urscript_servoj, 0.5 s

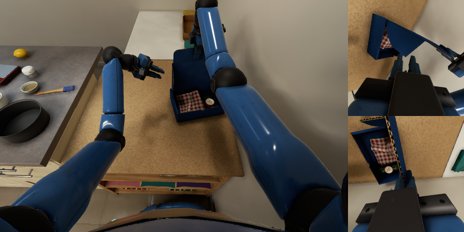R joints -6 74 40 0 -104 -94, 779 -146 314, 17 2 -99, 97 16 17, 6. L joints -1 43 82 48 -96 44, 695 35 275, 27 -75 -60, 28 -54 80, 19. Torso joints 636. Base. Head -3 54. Camera 103 -4 752, 58 -3 -81, -5 -100 0
servoj([-0.0972, 1.2956, 0.6994, 0.0059, -1.8219, -1.6388]) # right
rq_move(238) # right
servoj([-0.0237, 0.7428, 1.4379, 0.8435, -1.6776, 0.7746]) # left
rq_move(204) # left
set_torso([0.636])
set_base([0.000, 0.000, 0.0000])
set_head([-0.0490, 0.9502])

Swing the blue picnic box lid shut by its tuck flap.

servoj([-0.0980, 1.2939, 0.7008, 0.0043, -1.8190, -1.6360]) # right
rq_move(255) # right
servoj([0.0228, 0.8073, 1.2921, 1.0112, -1.6947, 1.0159]) # left
rq_move(182) # left
set_base([0.000, 0.000, 0.0002])
